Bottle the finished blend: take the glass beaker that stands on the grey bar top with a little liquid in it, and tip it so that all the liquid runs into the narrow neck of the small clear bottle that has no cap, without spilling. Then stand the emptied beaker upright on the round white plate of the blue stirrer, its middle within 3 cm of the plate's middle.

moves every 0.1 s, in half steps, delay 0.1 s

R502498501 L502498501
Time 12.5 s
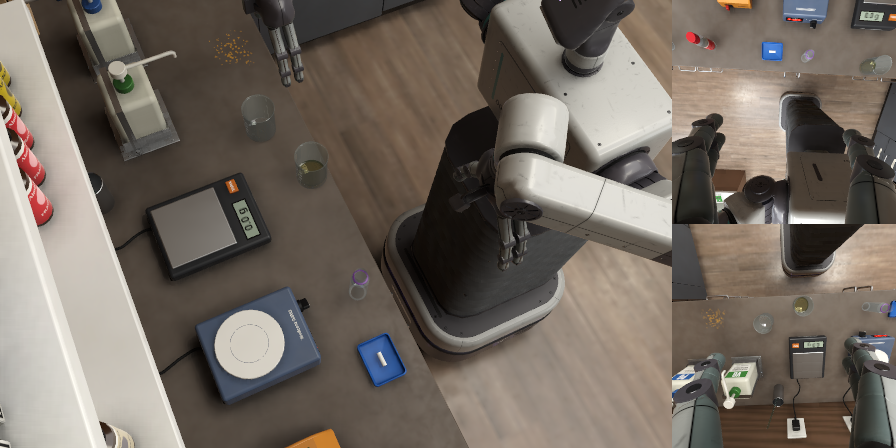C567 R484744436500600500541500409126t500425646i512574647m488574647e515727515 L563731352500600500459500591126t500575645i512426647m488426647e649697320

R504500499502498501500
R506512491505490503500
R512534476514474508500
R520556462524458512500
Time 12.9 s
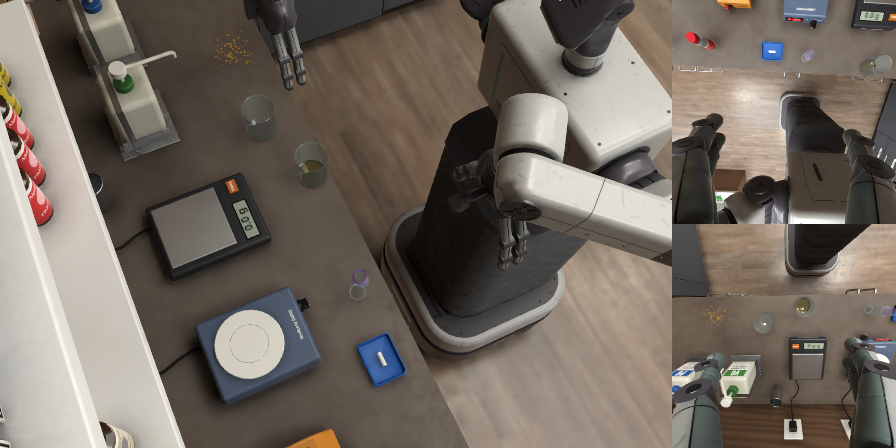C567 R485747434497600505550506413126t500425646i512574647m488574647e514727512 L563731352500600500459500591126t500575645i512426647m488426647e649697320

R529578452533440517500e491492454
R536594450539426517500e491490446 L504498499
R544608452548414515500e490492435
R551616457555404512500e491494431
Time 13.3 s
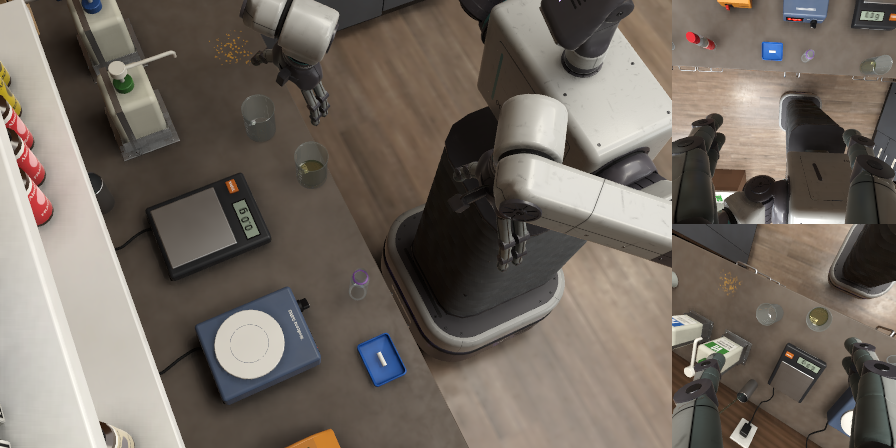C567 R491768424476593528584535459126t500425646i512574647m488574647e512725501 L563731352500600500459500591126t500575645i512426647m488426647e649697320

R554618469558400509500e492500428
R558620476563392506500e495502424
R557608486564396502500e498502429
R557598496560404499500e501504434
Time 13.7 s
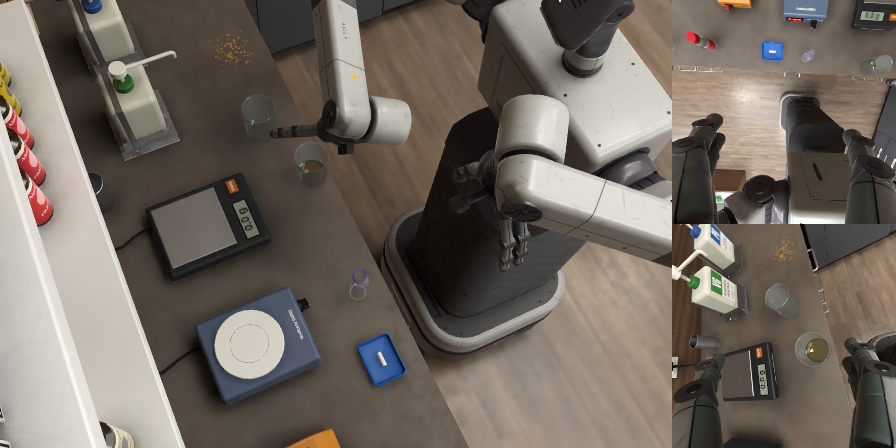C567 R503794418444575536580537547126t500425646i512574647m488574647e512725485 L564731351500600500459500591126t500575645i512426647m488426647e649698320

R555588504556412498500
R547570508550426499500
R541556511544438497500
R529538508532456498500
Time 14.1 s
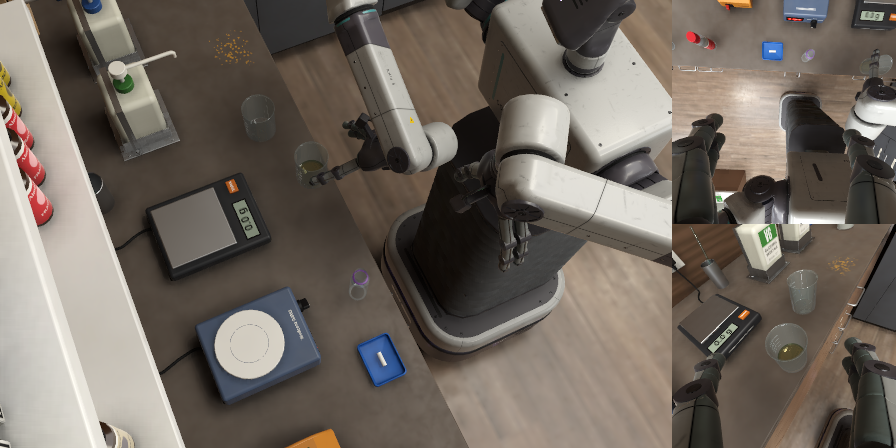C567 R513811419426563525538508592126t500425646i512574647m488574647e513726473 L564731351500600500459500591126t500575645i512426647m488426647e649697320

R517520507517474498500
R507506506
hold
hold
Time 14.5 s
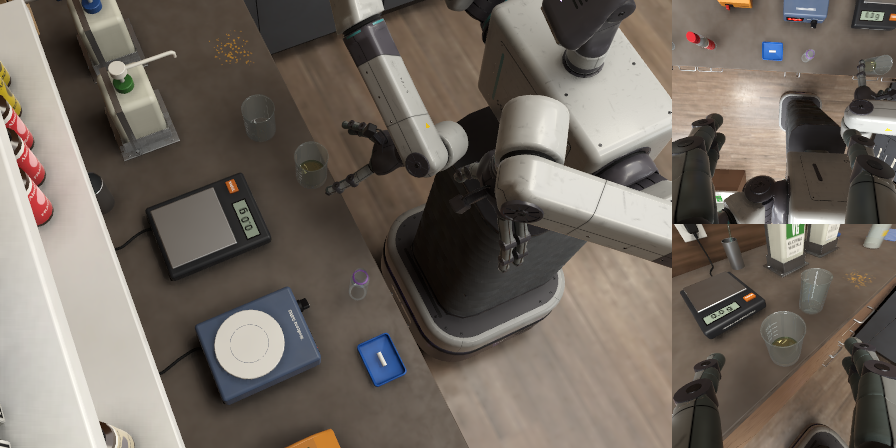C567 R515814419424561521526500596126t500425646i512574647m488574647e513726471 L564731351500600500459500591126t500575645i512426647m488426647e649697320

hold
R502496501500500500500
hold
R499502502t500505500i500495500m500495500
R497512503t500510500i500490500m500490500
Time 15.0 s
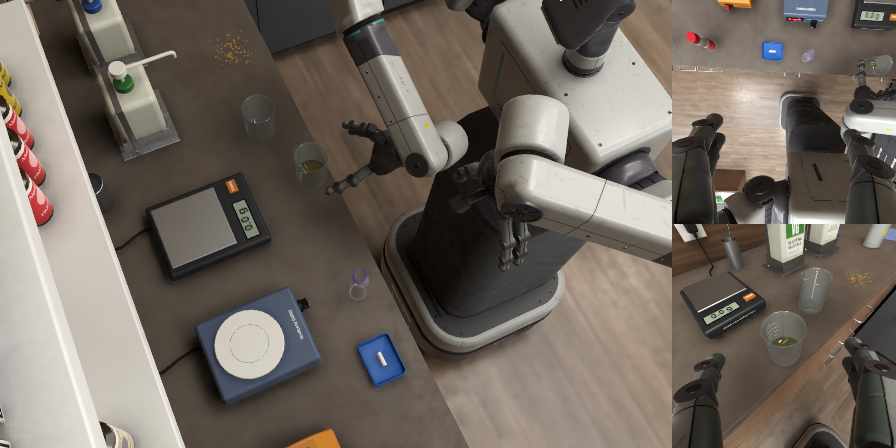C567 R515813419424562521527500596126t500425646i512574647m488574647e513726471 L564731351500600500459500591126t500575645i512426647m488426647e649697320

R490528506t500512500i500489500m500489500
R477546508t500510500i500489500m500489500
R464556511t500508500i500490500m500490500
R453556514t500506500i500496500m500496500
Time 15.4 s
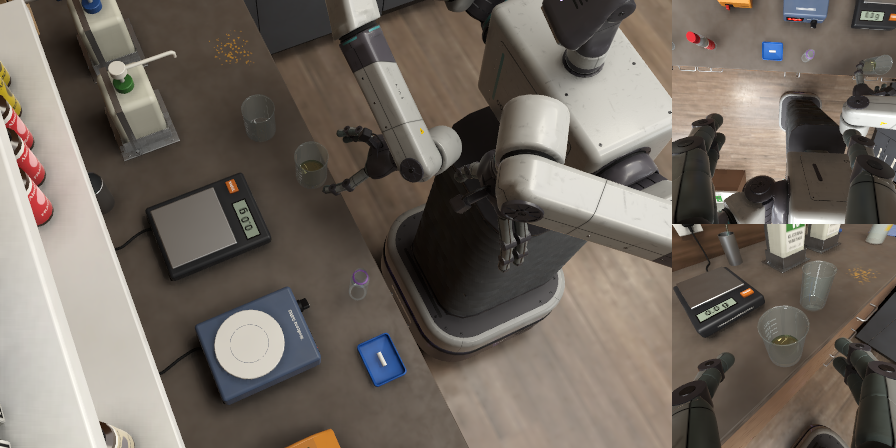C567 R511822420424561521527500596105t500438646i512560647m488560647e511732470 L564731351500600500459500591126t500575645i512426647m488426647e649697320

R452546516t500505500i500496500m500496500
R461534515t500505500i500496500m500496500
R475522510t500506500
R483512508t500501500i500496500m500496500
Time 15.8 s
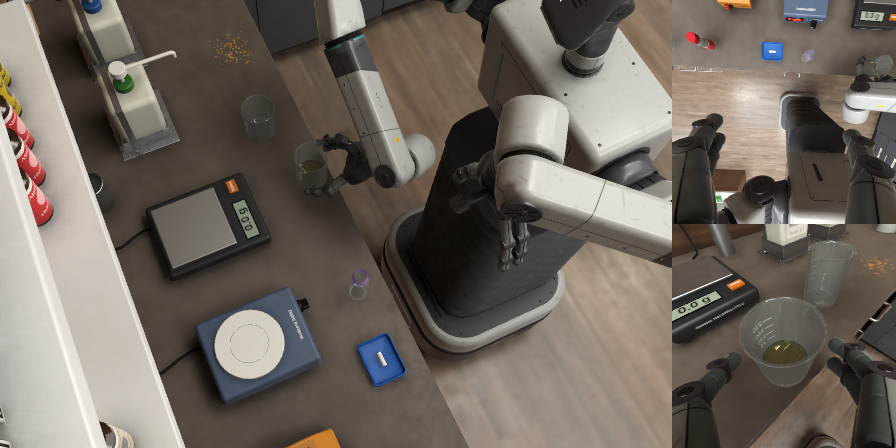C567 R501831423424562521527500596093t500445646i512555647m488555647e508736473 L563731352500600500459500591126t500575645i512426647m488426647e649697320

R490506506t500501500i500496500m500496500
Rt500501500
hold
hold
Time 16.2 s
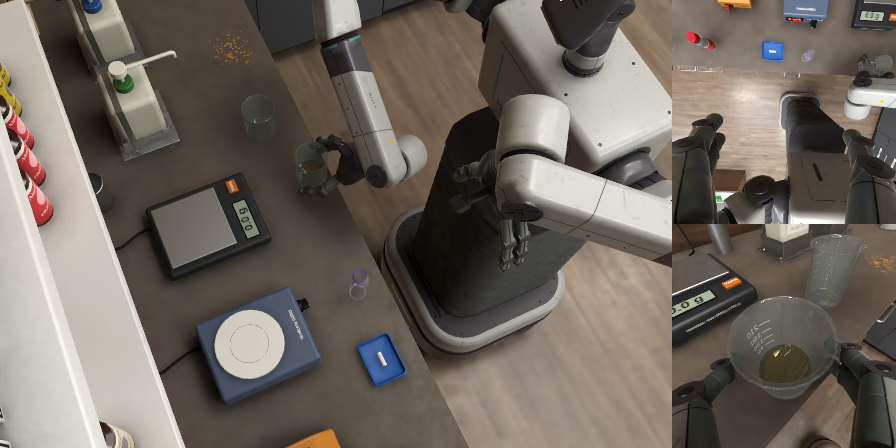C567 R499833423424562521527500596086t500447646i512550647m488550647e508736473 L564731351500600500459500591126t500575645i512426647m488426647e649697320

Rt500509500i500493500m500493500
Rt500503500i500496500m500496500
Rt500502500i500496500m500496500
Rt500501500i500496500m500496500
Ri500496500m500496500
Rt500503500i500496500m500496500
Rt500503500i500495500m500495500
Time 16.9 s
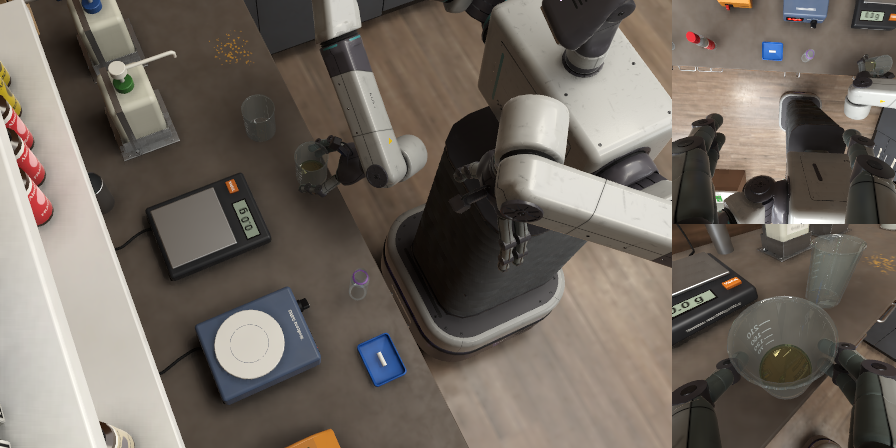C567 R499833423424562521527500596073t500453646i512543647m488543647e508736473 L564731351500600500459500591126t500575645i512426647m488426647e649697320

Rt500503500i500495500m500495500
Rt500503500i500495500m500495500
Rt500504500i500495500m500495500
Ri500495500m500495500
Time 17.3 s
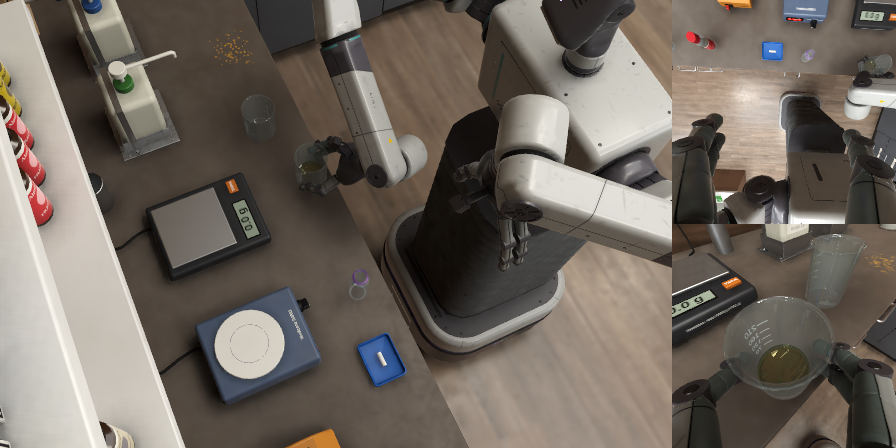C567 R499833423424562521527500596065t500456646i512538647m488539647e508736473 L564731352500600500459500591126t500575645i512426647m488426647e649697320

Rt500501499i500499499m500499499
Rt500510499i500493499m500493499
Rt500519497i500487498m500487498
Rt500524496i500483497m500483497
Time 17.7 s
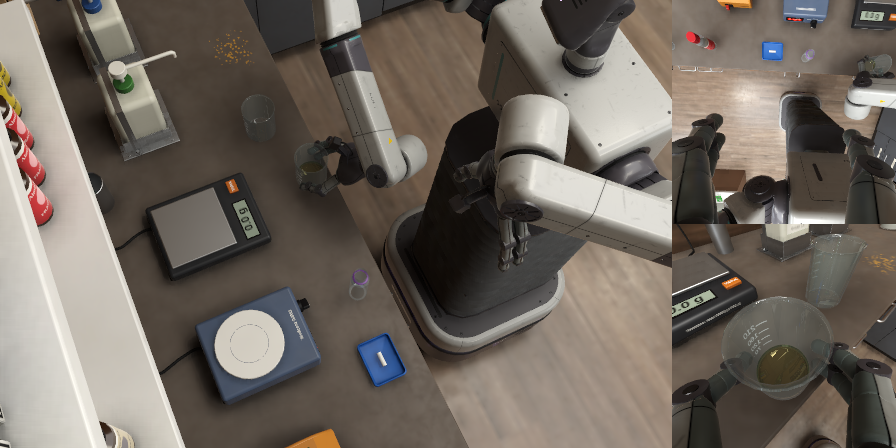C567 R499833423424562521527500596062t500458646i512537647m488537647e508736473 L564731351500600500459500591126t500575645i512426647m488426647e649697320

Rm500483497
R501498502t500524495i500481496m500481496
hold
hold
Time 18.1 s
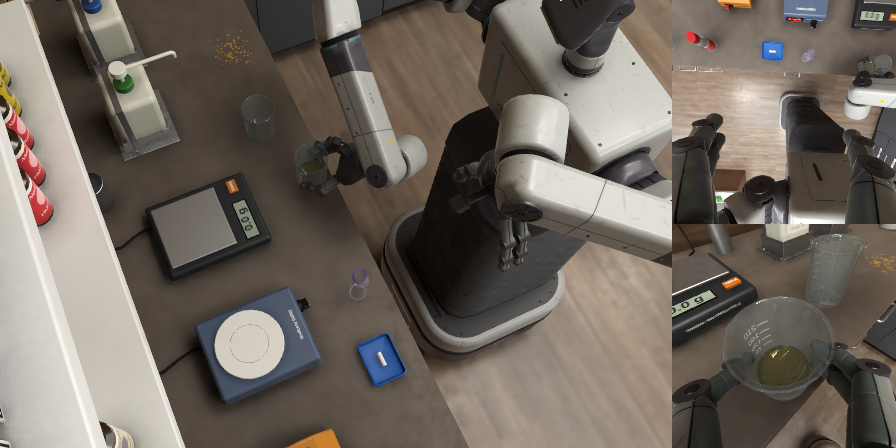C567 R499833423424562521527500596061t500459645i512536646m488537646e508736473 L564731352500600500459500591126t500575645i512426647m488426647e649697320

hold
hold
R503496503
hold
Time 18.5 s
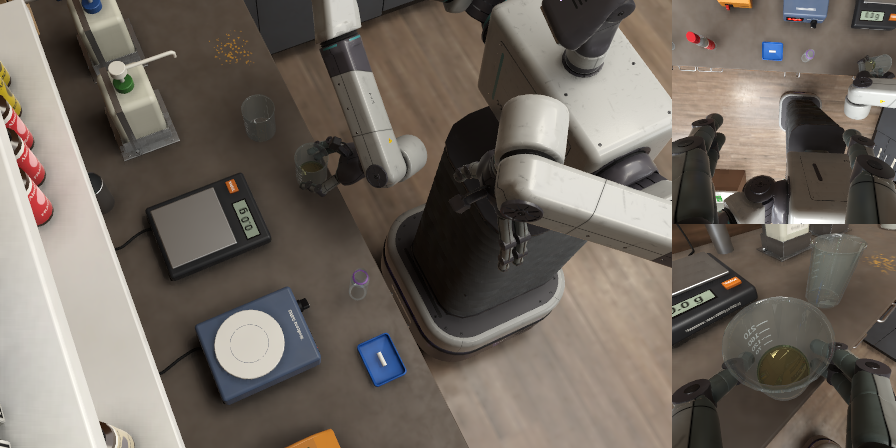C567 R499833423424562521527500596061t500459645i512536646m488537646e508736473 L564731351500600500459500591126t500575645i512426647m488426647e649697320

R501496502
R501496502
hold
R501496502
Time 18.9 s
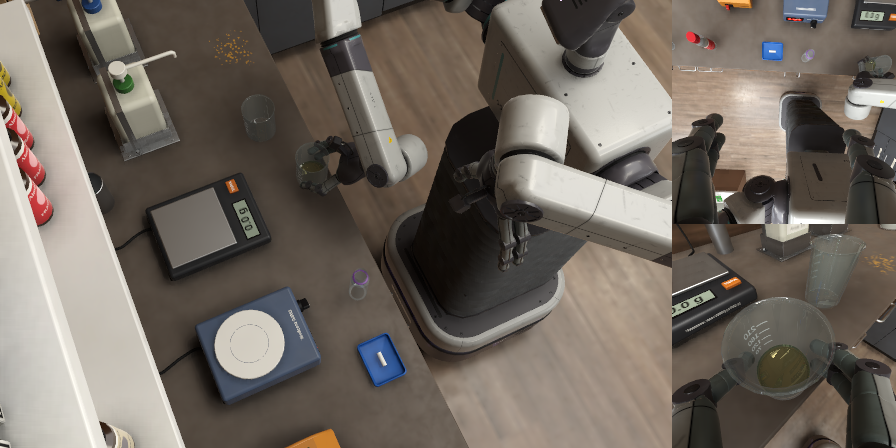C567 R499833424424562521527500596061t500459645i512536646m488537646e508736473 L564731351500600500459500591126t500575645i512426647m488426647e649697320

R504488501
R506478500
R517468492497498497500
R529458483494494492500
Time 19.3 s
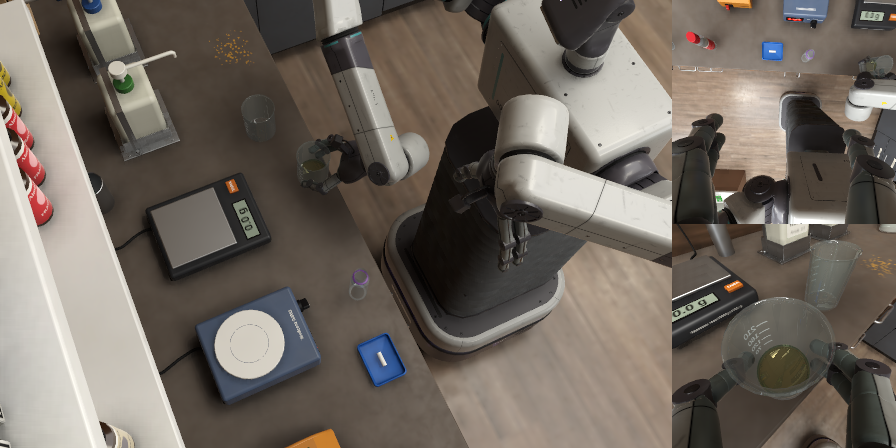C567 R501829422425563520526501597061t500459645i512536646m488537646e508734475 L564731351500600500459500591126t500575645i512426647m488426647e649697320

R541454471492488490500
R550454459489484487500
R554458446484482481500e507482512
R556462438483480479500
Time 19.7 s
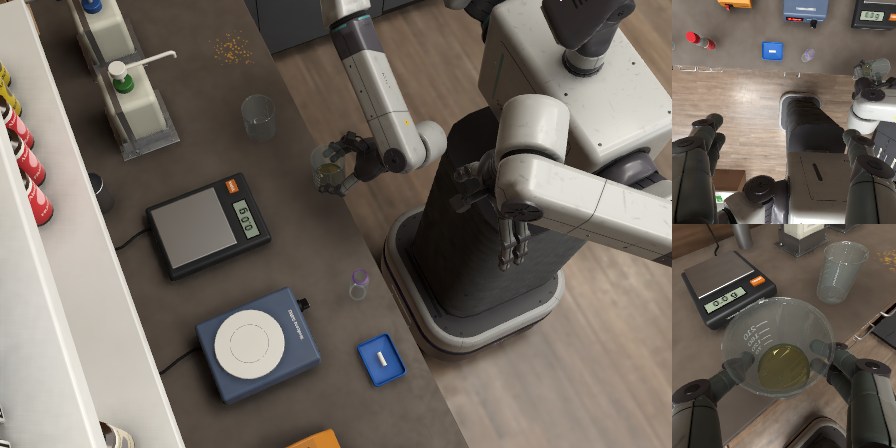C567 R511820413430572506515507599061t500459645i512536646m488537646e510729478 L564731352500600500459500591126t500575645i512426647m488426647e649697320

R552468437483478477500
R550472437481476476500
R545476438481478476500
R544480435481478476500
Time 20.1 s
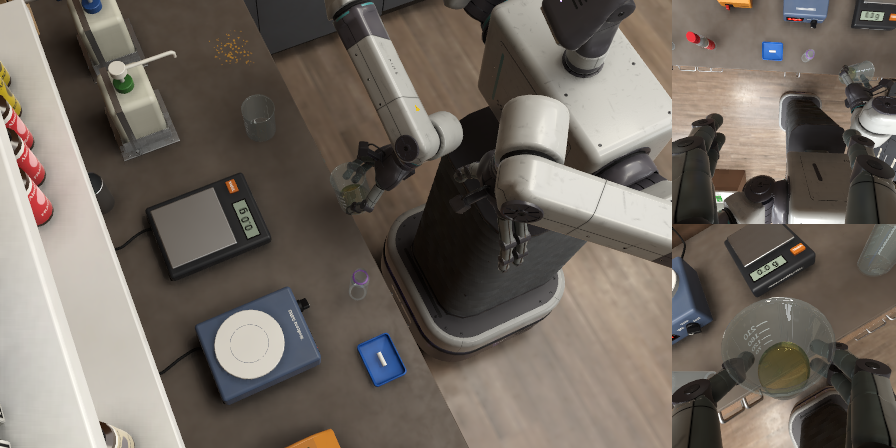C567 R523815398445582485501518598061t500459645i512536646m488537646e509730480 L564731351500600500459500591126t500575645i512426647m488426647e649697320

R542482437481476476500e492518508
R540484434481476478500e491520504
R539486432479476476500e489528501
R539488430479476476500
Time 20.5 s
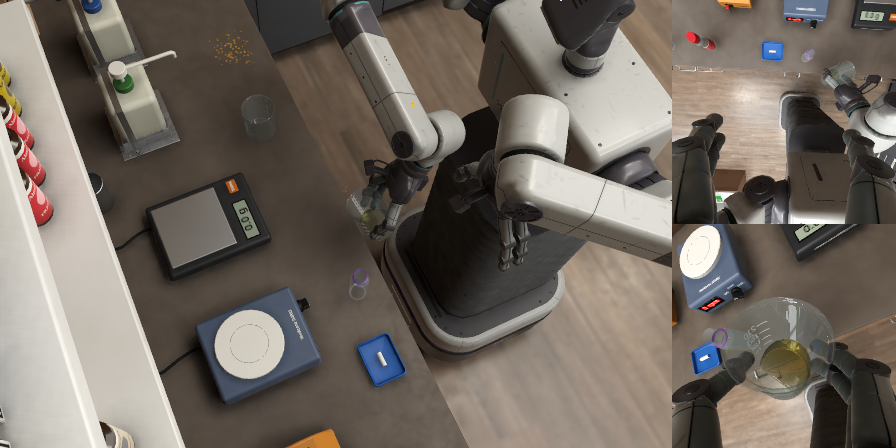C567 R532812382464587466488532594061t500459645i512536646m488537646e508734480 L564731351500600500459500591126t500575645i512426647m488426647e649698320

R538488427481478476500
R537488423481478478500
R536492425483480479500
R533494428484482481500
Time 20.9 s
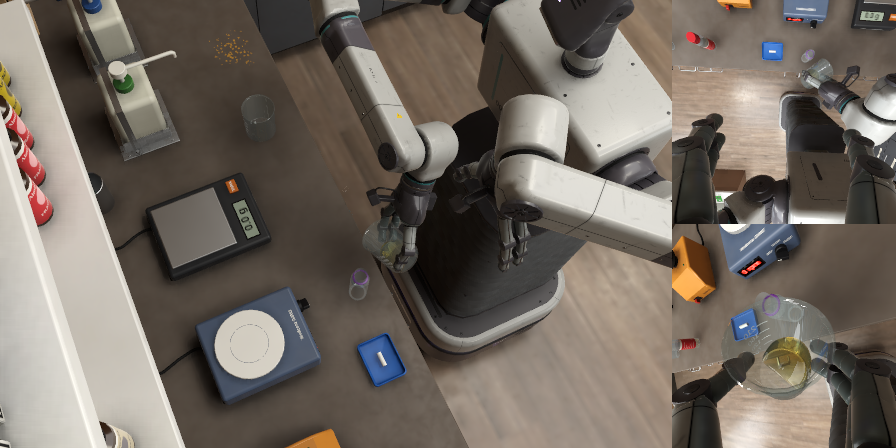C567 R541810365485585450480547586061t500459645i512536646m488537646e505743475 L564731351500600500459500591126t500575645i512426647m488426647e649698320

R528496435487484486500e498532467
R520498447490488489500e499526473
R510500463492494492500e498524483
R501502480495496495500e498518491
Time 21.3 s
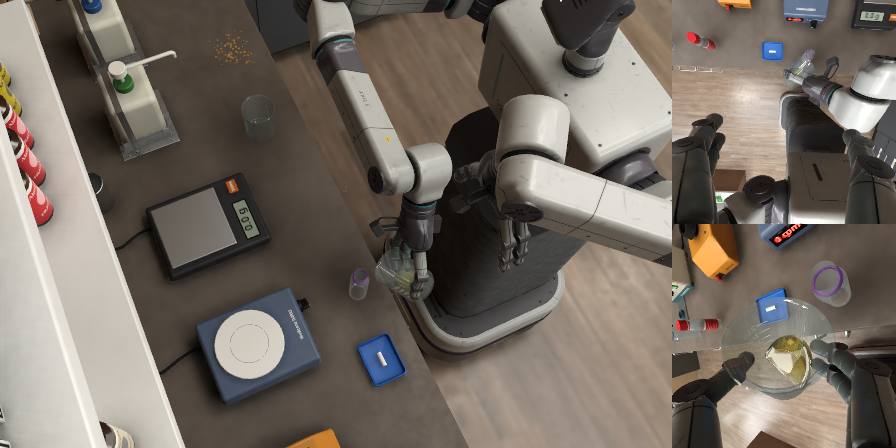C567 R545810352498582443478555581061t500459645i512536646m488537646e505749469 L564731351500600500459500591126t500575645i512426647m488426647e649698320

R500498494
hold
hold
hold
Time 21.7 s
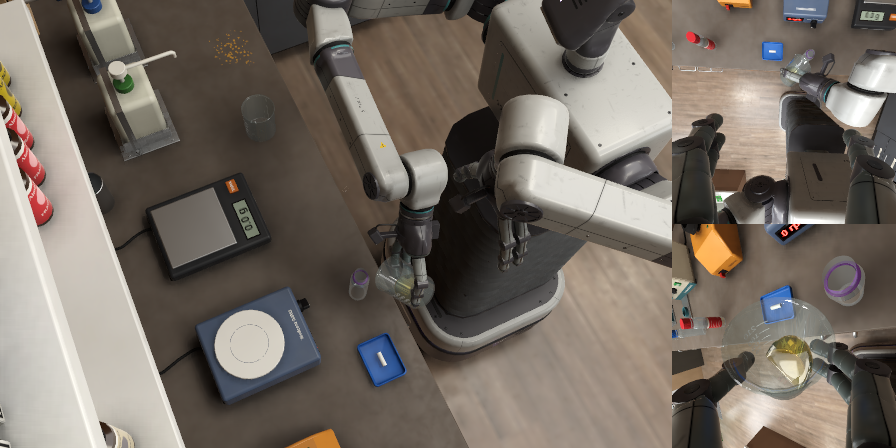C567 R545810351499582443477556580061t500459645i512536646m488537646e505749468 L564731351500600500459500591126t500575645i512426647m488426647e649697320

R497496503497500495500
R492494506495500488500
R487492509495500480500
R483490510492500475500
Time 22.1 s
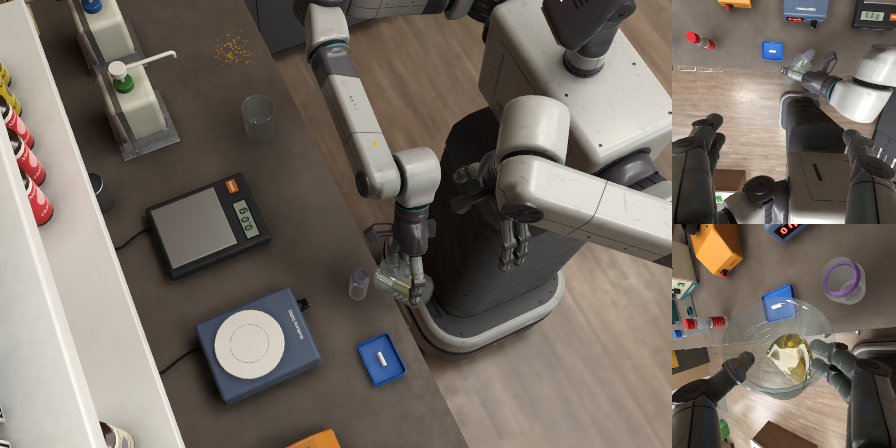C567 R544810352506580441482559578061t500459645i512536646m488537646e504753472 L564731351500600500459500591126t500575645i512426647m488426647e649697320

R481490509491500471500
R481490509491500471500
R483490508492500475500
R484490506493500478500
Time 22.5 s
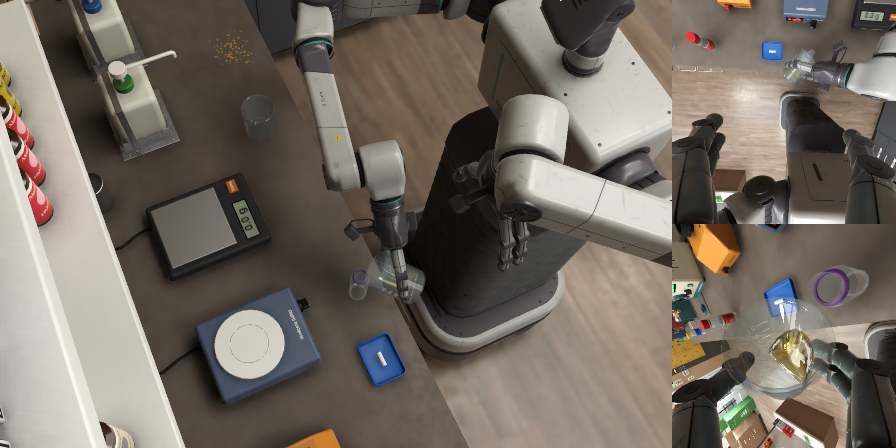C567 R540808353522574436495566575061t500459645i512536646m488537646e502764481 L564731352500600500459500591126t500575645i512426647m488426647e649697320

R492494506494500482500
R497494503495500486500
R499494504496500491500
R499494502498500493500
